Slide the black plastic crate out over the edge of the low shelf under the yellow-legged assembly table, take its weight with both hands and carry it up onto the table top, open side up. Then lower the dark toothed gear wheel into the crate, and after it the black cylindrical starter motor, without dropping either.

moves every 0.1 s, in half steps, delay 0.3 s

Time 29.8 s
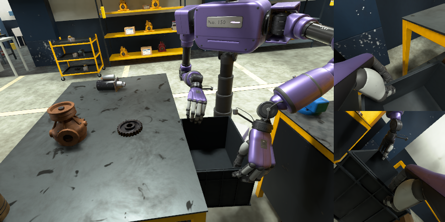C530 R543688539481590460508461408000t526570717i536596720m507598719r478603712l452598691e533670716 L577688419462591515499483599000t526431717i536406719m507404718r479404713l452407690e710556464

R521418484497490500500e460500435 L569420498504490499500e545470513
R518420484497490500500e433492426 L568422500504490499500e545474516
R514420482497488500500e407484422 L567422502504488499500e543476517
R511424484496486498500e417482425 L566424504506488501500e539480518
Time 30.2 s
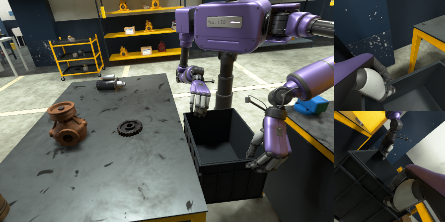C530 R548675536484590459514461409000t526571717i536596720m507598719r478603712l452598691e526671705 L589674419462591513493483598000t526431717i536406719m507404718r479404713l452407690e726549468

R506432485496488498500e441484437 L559432505506490501500
R506444488496490498500e457486447 L550444507504492499500
R502464493e473490468 L528466504
L508484501504498499500
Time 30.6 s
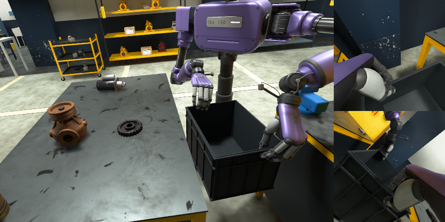C530 R550659532489590457524461411000t526570717i536596720m507598719r478602712l452598691e511668691 L604659419460591510483482597000t526431717i536405719m507404718r479404713l452407690e741545475

L500492500504500499500
hold
hold
hold
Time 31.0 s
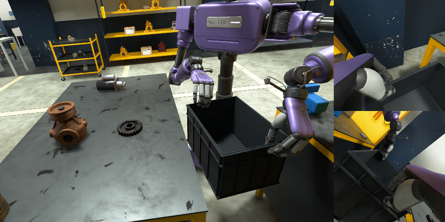C530 R550657531490590457525461412000t526570717i536596720m507598719r478602712l452598691e508667687 L606657419461591510482481597000t526431717i536405719m507404718r479404713l452407690e744544477

hold
hold
R502490503
hold
hold
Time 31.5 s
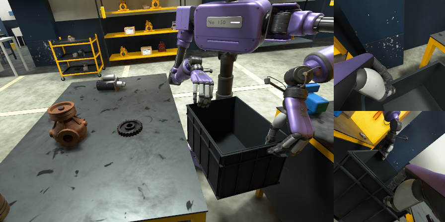C530 R550657531490590457525461412000t526570717i536596720m507598719r478602712l452598691e508667687 L606657419461591510482481597000t526431717i536405719m507404718r479404713l452407690e744544477

hold
R501490504494502499500 L502490503
R501482504e496486495 L502480503e481512489
R502470503e497474492 L502468503e487516493
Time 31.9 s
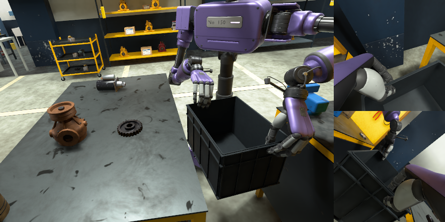C530 R550657531490590457525460412000t526570717i536596720m507598719r478602712l452598691e508667687 L606657419461591510482481597000t526431717i536405719m507404718r479404713l452407690e744544477

R502456503e497462490 L504456502e487506493
R504448505e499460486 L502450503e486498495
R501448504e499460486 L502450503e485494494
R501452504e499460488 L504454505e484490492
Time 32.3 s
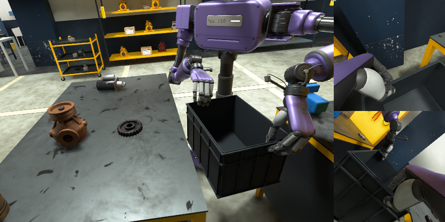C530 R550651531491590457525460412000t526570717i536596720m507598719r478602712l452598691e508663687 L606650419461591510482481597000t526431717i536405719m507404718r479404713l452407690e746546478

R501458504e498460494 L504458505e481486492
R504456505e498460494 L502456503t505467487i500518493r500504498e480484490
R504458505e498460494 L502456503e480484490
R502456503e498460494 L502456503e479484489
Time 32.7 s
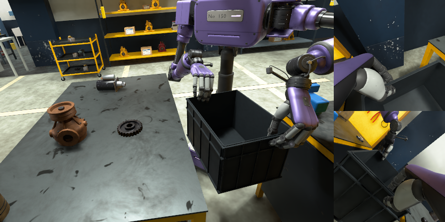C530 R550643531491590457525460412000t526570717i536596720m507598719r478602712l452598691e509655686 L606643419461591510482481597000t526431717i536405719m507404718r479404713l452407690e747543479

R501458504e498460494 L502458503e477484490
R501460504e498460494 L502460503e477484490
R504460505496504501500e498460494 L502460503e477484490
R504454505e497458492 L502454503e477484490
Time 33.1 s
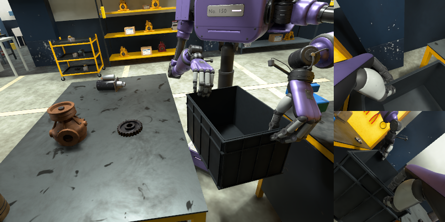C530 R550635531490590457525460412000t526570717i536596720m507598719r478602712l452598691e509648686 L606634419461591511482481597000t526431717i538405719m507404718r478404712l452407690e748538480

R502452503e497458492 L502452503e477482490
R501456504e495458494 L504456505e477482490
R501456504494502499500e496460495 L504458505e477486490
R501458504e498462494 L502458503e477488490
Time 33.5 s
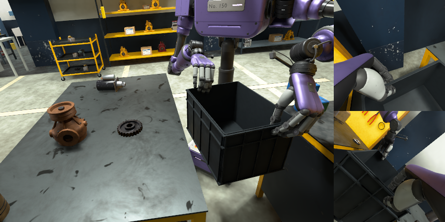C530 R550627531490590457524460412000t526570717i536596720m507598719r478603712l452598691e509640686 L606627419461591510482481597000t526431717i538405719m507404718r478404712l452407690e748533481

R504460505e500464493 L502460503e476488488
R504460505e500464493 L504460505e474490489
R502460503e500462493 L502458503e475492491
R501460504e498460491 L504460505e475492491
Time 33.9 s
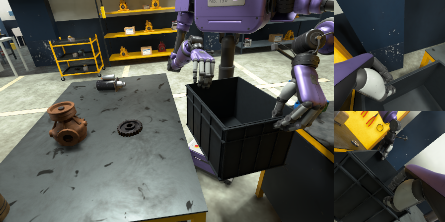C530 R550620531490590457524460412000t526570717i536596720m507598719r478603712l452599691e509632686 L606620419461591511482481596000t526431717i538405719m507404718r478404712l452407690e748528481

R502458506e498462491 L502460503e475496491
R502460506e498462491 L501462504e474502492
R502468503e500462497 L502468503e474506492
R502480503e500470500 L504480505e474514492
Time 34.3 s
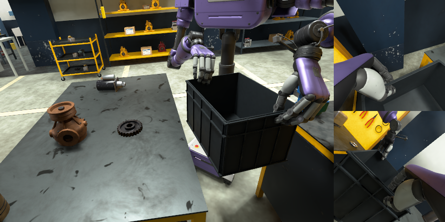C530 R550612531490590457524460412000t526570717i536596720m507598719r478603712l452599691e509625687 L606612419461591511482481597000t526431717i538405719m507404718r478404712l452407690e749524482

Re500484500 Le473522491
Re498496494
Re495498491 L502492503
Re496498488
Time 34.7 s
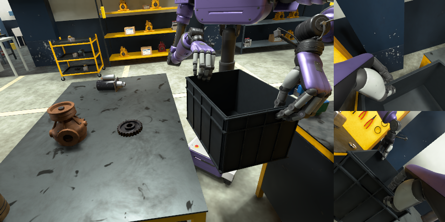C530 R550610531490590457524460412000t526570717i536595720m507598719r478603712l452599691e510620688 L606610419461591511482481597000t526431717i538405719m507404718r478404712l452407690e749523483

Re496498488
Re496498488
Re496498488
R503476500494504499500 L496476495503500500500
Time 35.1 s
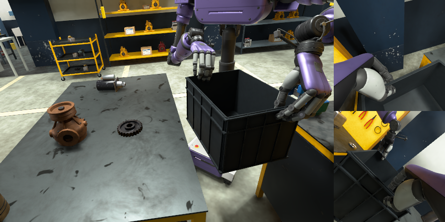C530 R550610531490590457524460412000t526570717i536595720m507598719r478603712l452599691e510620688 L606610419461591511482481597000t526431717i538405719m507404718r478404712l452407690e749524483

R505452494494506499500i499481492l499497499e474484450 L488452484504504499500t504468487m500510495
R506426488494510502500e466476420 L476424473504508499500
R505412484496510501500e488478406 L468412469503508500500
R503406485497510500500e480472399 L462408471501508502500
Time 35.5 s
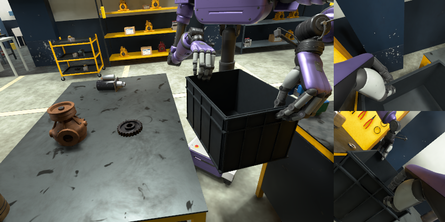C530 R550604529489589456522459411000t526570717i536596720m507598719r478603712l451599691e508619685 L604604417461591513484480597000t526431717i538405719m507404718r478404712l452407690e748523482

R499404488497508500500e441450394 L459406473498508501500
R482410493496508501500t504533486r501496499l502499500e430444412 L445410481498506501500
R462418499496506501500e445454439 L433420491498504501500
R442436509497504500500e449468473 L420436504500504503500
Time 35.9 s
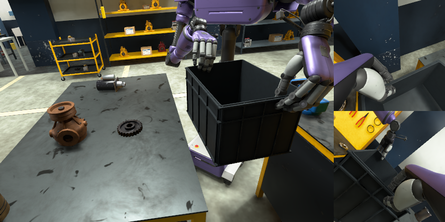C530 R550586526486589457516459410001t526571717i536596720m507599719r478604712l451596690e503614666 L596586410463591516490479597000t526431717i538406719m507404718r478404712l452407690e740521477

R423452518e438472505 L412452517500502503500
R410466524e433474531 L405466525
R401472523e432476542 L401472526
R401476523e435474547 L400474524
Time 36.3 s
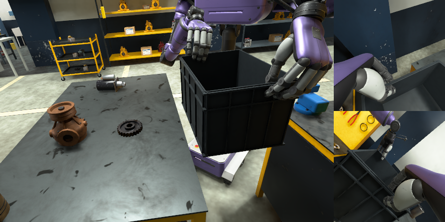C530 R538576527485589458514459410000t526571717i536596720m507599719r478603713l452596691e492607659 L581576409463591518493478597000t526431717i538405719m507404718r478404712l452407690e724522471

R406476522e440474546 L401478523
R407478521e444472545 L403478522
R405480520497504502500r500496498l499500500e446474544 L401478523500500503500
R402480520e450472546 L400478521
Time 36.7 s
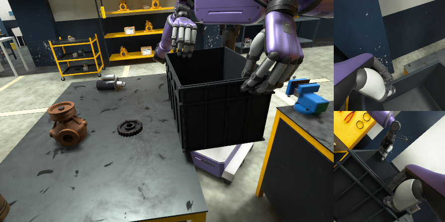C530 R517572531486589457514459410001t526571717i536596720m507598719r478603713l452595690e479602669 L560572413464591517493479597000t526431717i538405719m507404718r478404712l452407690e704523465

R402480520e453472547 L400480521
R404480523e457472549 L403480524
R406482529494504502500e462472552 L406482532
R409482539e467474558 L408482541
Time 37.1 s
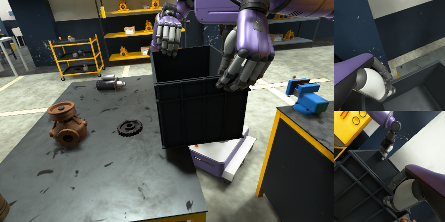C530 R494570534485589458514460410000t526571717i536596720m507598719r478602712l451595690e467597679 L535569416464591518494478597000t526431717i538405719m507404718r478404712l452407690e682523463

R412484550e470474563 L411482551
R419486559e475474569 L418486563
R424488568e480474573 L425488570
R433490577e487476578 L433490580
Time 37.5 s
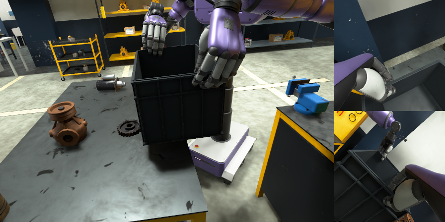C530 R474568542485589457514459410000t526570717i536596720m507598719r478603712l451596690e458591694 L515568424464591518494478597000t526431717i538405719m507404718r478404712l452407690e663521465

R441492583e491476580 L440490586
R448494590e496474584 L449492592500500503500
R456496594e502472584 L455494595
R463498596e507470585 L462496598
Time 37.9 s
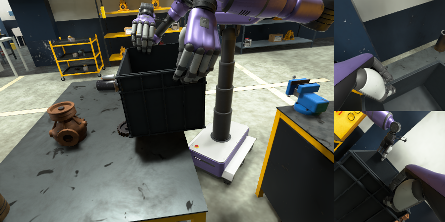C530 R461567556485589456514458410001t526570717i536596720m507598719r478603712l451596691e455585716 L502567438463591517493479598000t526431717i538406719m507404718r478404712l452407690e648521468

R467500598e512470581 L468498600
R472500598e531498557 L474498601
R476500597e546524527 L478498600
R482504597r501497499l501499500e549528518 L483498599
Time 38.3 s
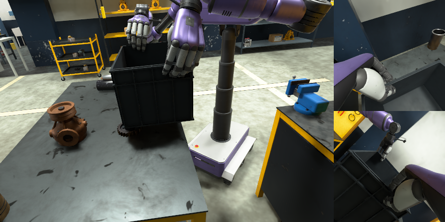C530 R451567575484588455514457411001t526570717i536596720m507598719r478603712l451596691e458579743 L493568457463591516494480598000t526431717i538405719m507404718r478404712l452407690e638523471

R486506599504502499500e539510528 L486502599
R487506601e531494537 L487502601
R487506601e528490536 L486502604
R488508600e529490531 L488504603e447508533
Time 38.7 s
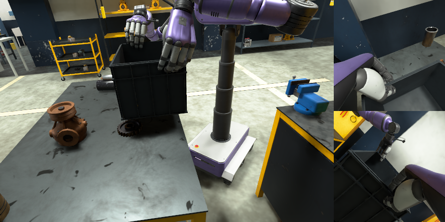C530 R446569599484587454514456411001t526570717i536596720m507599719r479604713l451596691e475586757 L488569481462591516493480598000t526431717i538406719m507404718r478404712l452407690e630525476

R487508598e526490528 L488506600e453476524
R486510594e520490520 L486508594e458448517
R486514587e514490515 L487506588504500499500e456460521
R487514581e508488514 L489508581e456492529
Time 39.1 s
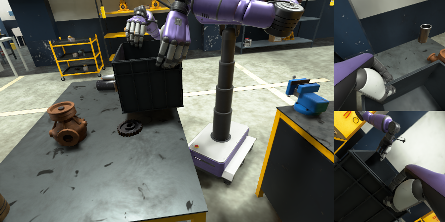C530 R442571620483587454514456411001t526570717i536596720m507599719r479604713l451596691e492589770 L484572502462591515493481598000t526431717i538406719m507404718r478404712l452407690e621525480

R489516574e503486510 L490512576e458512534
R491518567e500488507 L490514569e463518534
R491520560e495488504 L491516560e468518530
R490522553e491490502 L491520555e474520528
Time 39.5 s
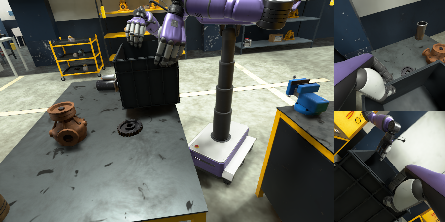C530 R438576636483588455514457411001t526570717i536596720m507599719r479604713l451595691e506591775 L480576519462591516493480598000t526431717i538405719m507404718r478404712l452407690e612521485

R491524545e489492499 L493522546503500500500e477520525
R494526535e486494495 L492522536e483520521
R495526526e482494493 L495520526e488520517
R497522520e478496491 L496520518e494518512
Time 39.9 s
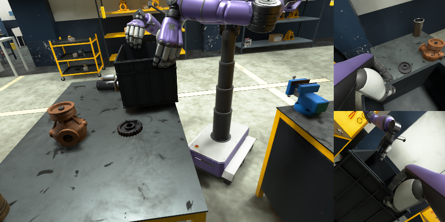C530 R435582647484588456513458410001t526570717i536596720m507599719r479604713l451595691e514592778 L478582529462591516493480598000t526431717i538405719m507404718r478404712l452407690e605524491

R499520511e476496488 L499518511e497516510
R502512506e470496488 L499510506e500512507
R505502504e466496488 L502498503i498519493m501511495r500503499e502506503
Re461496489 Le501504502
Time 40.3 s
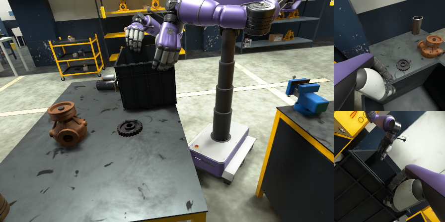C530 R433587650484589457513458410001t526570717i536596720m507599719r479604713l451595691e518592778 L476587532463591516493480598000t526431717i538405719m507404718r478404712l452407690e603527494

hold
hold
hold
R502496503 L504496502
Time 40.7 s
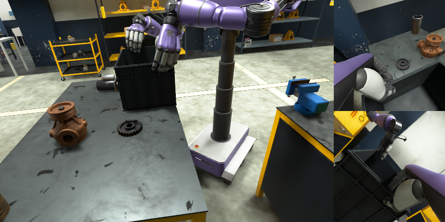C530 R433588650483589457513459410001t526570717i536596719m507599719r479604713l451595691e519593778 L476588532462591516493480598000t526431717i538406720m507404718r478404712l452407690e603527494

R504506502502496499500t503525491i500485495m500494497r500497499 L502506503t503476491i498514494m501508496
Rt501509497i500495498m500498499r500499500 L502506503t501492498i499505499m500503499r500501500
Rt500499500i500501500m500501500r500501500l500501500 Lt500501500i500499500m500499500r500499500l500499500
Rt500497500i499502500m500502500r500503500l500503500 Lt500502500i501498500m500497500r500497500l500498500
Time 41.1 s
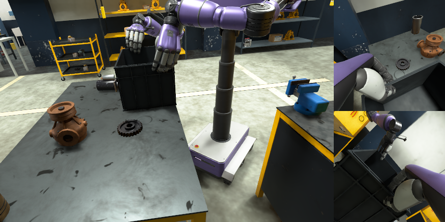C530 R433588650483589457514459410001t526571717i536596720m507599719r479604713l451595690e518592779 L476588532462591516493480598000t526431717i537406720m507404718r478404712l452407690e603528494

Rt500497500i499503500m500503500r500504500l500504500 Lt500502500i501496500m500496500r500496500l500496500
Rt500496500i500503500m500504500r500505500l500504500 Lt500503499i500496500m500495500r500495500l500495500
Rt501486500i500512499m500511500r500511500l501517500 Lt500511500i500485501m500488501r500489500l497484501
Rt500478501i501518500m500517500r500514500l502528500 Lt500519500i499481500m500482501r501487500l499482501
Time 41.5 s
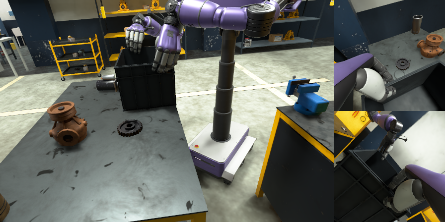C530 R433588650483589457515459410006t526567717i536599720m507601719r478606713l450597690e518592779 L476589532462591517493479598005t526434718i538403720m507401718r478402712l452405690e603528494

Ri501517500r500514500l502523500 Lt500518501i499482500m500484501r500486500l500485501
Rr500506500l501511500 Li499491499r500488501l501486500
Rr500499500l500501500 Ll501491500
hold
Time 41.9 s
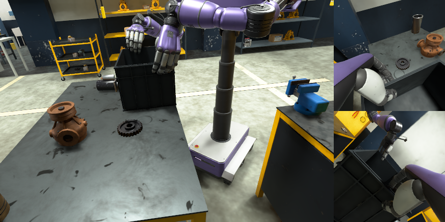C530 R433589650484589457515459410043t526548718i537616720m507618719r478621713l452623691e518592779 L476589532462591517493479597041t526451718i537384720m507384719r478387712l451386691e603528494

hold
hold
hold
hold
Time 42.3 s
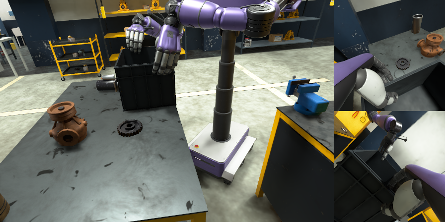C530 R433589650484589457515459410049t526544718i537619720m507619719r478620713l452624691e517592779 L476589532462591517493479597048t526455718i537381719m507381720r478380713l452377691e603528494

hold
hold
R502500503 L502500503
hold
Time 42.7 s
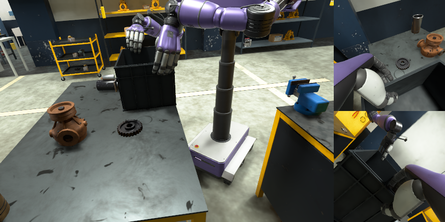C530 R433589650484589457515459410049t526544718i537619720m507619719r478620713l452624691e517592779 L476589532462591517493479597048t526455718i537381719m507381720r478380713l452377691e603528494

hold
hold
R505472506t501494500i500506500m500506500r500506500l500505501 L504482502t500506500i500494500m500494500r500494500l500493500
R505446509 L506466501
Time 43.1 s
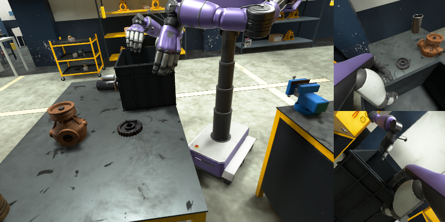C530 R433589650484589457515459410049t526544718i537619720m507619719r478620713l452624691e518592779 L476589532462591517493479597048t526455718i537381719m507381720r478380713l452377691e603529494

R505422509500500497500l500504500 L510448500e496470495
R500414503501500494500r500502500l500502500 L512442499e497450490
R482414476499500488500t500491500i500509500m500509500r500509500l500510500 L509448498t501509500i500491500m500491500r500491500l500492500e500454490
R467424447498498481500t500483500i500517500m500517500r500517500l501513500 L509464498t501515500i500485500m500485500r500485500l500486500e501458492
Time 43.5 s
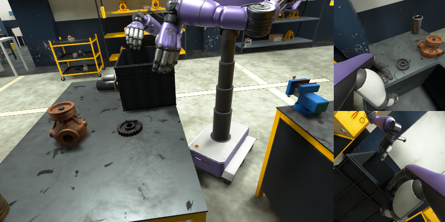C530 R434580651485589457514459410060t526539718i537625720m507625719r478626713l452629691e513590780 L477583532462591517493479597059t526461718i537375719m507375720r478374713l452370691e603525493

R457434427497498477500t500476500i500524500m500522500r500520500l500523500 L510476493499504498500e511454484
R455442419497500477500t500474500i500525500m500524500r500523500l501520499 L511480484497506500500l500493500e515460481
R461452414494502479500t500473500i500526500m500526500r500526500l500520496 L520482480497506500500
R466462410493506480500t500474500i500522500m500527500r500528500l500519492 L526482475496508501500
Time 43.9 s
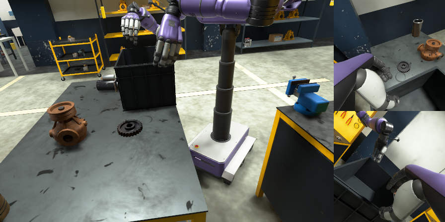C530 R429564641497591458510458410093t526523718i537642720m507642719r478642713l452645692e489578777 L478575531461591516493480598085t526474718i537362719m507362720r478361713l452358691e604514490

R470476405491512482500t501485500i500520499m500522499r500518499l499518492 L527482469494510502500
R473488402491514485500t500488498r500513499l498515493 L527486466494510502500
R478496403489516486500m500505500 L526490465494510502500
R481500406487516487500i500501500r500504500 L527490466494508502500e542496473
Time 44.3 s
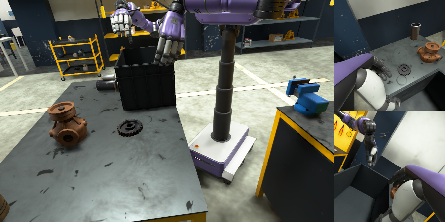C530 R422556621515590460501459409159t526490718i537674720m507675719r478675713l453669686e464563770 L483571525461591514500484599089t527476718i537361719m507360720r478359713l452355692e611510484

R485504415487516490500e462494451 L527490469494508502500
R489506423487516493500e470494455 L525490471496508501500
R491504426488518494500 L522492470496508501500
R494506429492518493500 L524494472494508502500
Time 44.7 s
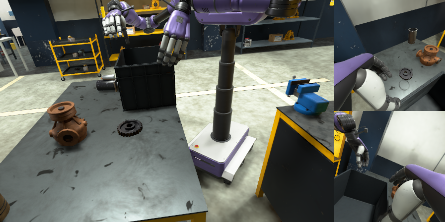C530 R418557600525588460491461408168t526484717i537680719m507680719r478681713l451679681e450552761 L488569517459590513507489599089t527476718i537361719m507360720r478359713l452355692e621508478

R492504430492516493500e481548419 L522494470494508502500
R492502430494516495500e489576397 L524494469494508502500
R494502424498516494500e494592371 L527494466494508502500e547518482
R495500418502516493500e490578356 L530492464494508502500e551528481
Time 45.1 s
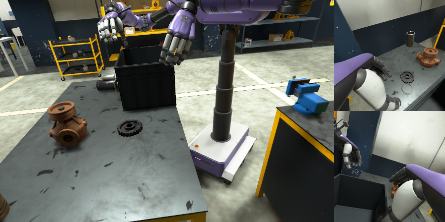C530 R415558582529587459479464409168t526484717i537680719m507680719r478681713l451679681e443551750 L493568509458590511515495599089t527476718i537361719m507360720r478359713l452355692e630507473

R498498408505516494500e490562346 L536494458491508502500e554518481
R497496404509518495500e486540344 L538494458491508502500e557508482
R498492406513518497500e481510353 L540494460491508502500e557504482
R498488408514518499500 L542494460490508500500e558500483
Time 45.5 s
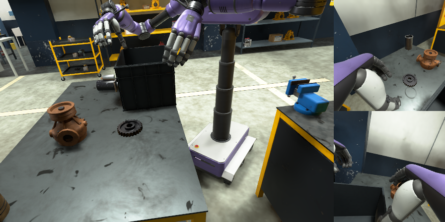C530 R413559566532587462469471409168t526484717i537680719m507680719r478681713l451679681e440564725 L499567501458590509521500598089t527476718i537361719m507360720r478359713l452355692e642509468

R498486408516520501500 L544494459490506500500e553498487
R501488406517522502500 L546496457490504497500
R501488403518522504500 L547496456489504496500
R503496399519522505500 L555496450488504497500e558498491
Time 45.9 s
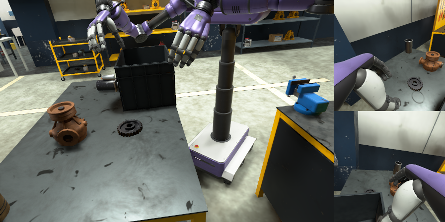C530 R412558544534590473456490411168t526484717i537680719m507680719r478681713l451679681e435560698 L509566490458590503527509596089t527476718i537361719m507360720r478359713l452355692e656507464

R508502396518524507500 L563496447486504495500e565494490
R517514394516528508500 L570496444485504494500e570494492
R521526396515530509500 L576498442484504492500e572496495
R524540403511530511500 L576494442484502492500e569492498
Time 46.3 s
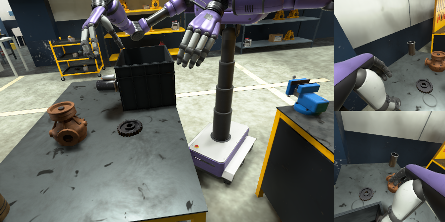C530 R411558525532593484444505417168t526484717i537680719m507680719r478681713l451679681e434550669 L519565480459591496531517594089t527476718i537360719m507360720r478359713l452355692e670505462

R529552412507530512500 L577498443483500491500e563494500
R533564422501530512500 L579502445483498491500e560500502
R534568429497528512500 L576500444484498489500e554498504
R533566442496524511500 L567502453487498490500e544496504
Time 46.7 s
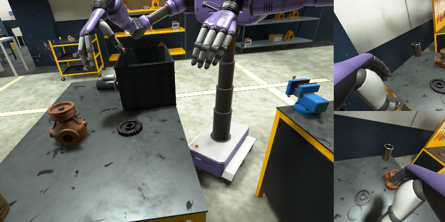C530 R416569503526596491426514435168t526484717i537680719m507680719r478681713l451679681e440545646 L538565464464592483534529589089t527476718i537360719m507360720r478359713l452355692e688503462

R531562456493520508500 L556502462488498491500e531498504
R522540473494514505500 L537500479492498493500
L514496495
L501496502
